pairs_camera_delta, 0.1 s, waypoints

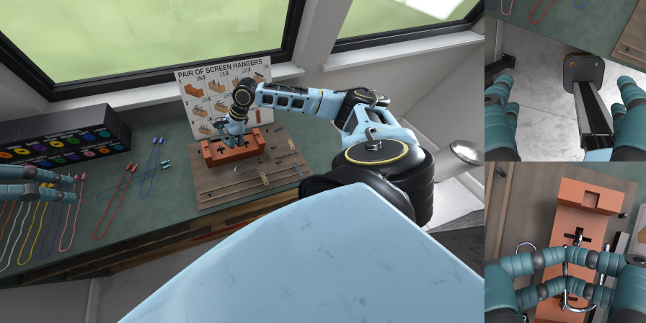R -60 -74 642, -32 59 74, -50 -77 40, 0, tips 19 -6 107, 19 6 108, -19 6 108, -19 -6 108. L -343 78 246, 0 52 85, 81 -50 31, 112, tips 19 66 131, 19 -66 131, -19 -66 131, -19 66 131. Base. Head -36 58. Camera 631, 0 -52 -85

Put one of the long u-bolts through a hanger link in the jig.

R: position x=-21 y=+15 z=-11 rotation rx=-21.3 ry=+15.6 rz=+35.5 thumb thumb_x=+0 thumb_y=+10 thumb_z=-8 index index_x=+0 index_y=-16 index_z=-15 middle middle_x=+0 middle_y=-15 middle_z=-15 ring ring_x=+0 ring_y=+16 ring_z=-15 | L: position x=+0 y=+0 z=-1 rotation rx=+0.0 ry=+0.0 rz=+0.0 | base forward=+0 left=+0 turn_left=+0.0 | head pan=+0.2 tilt=+0.0
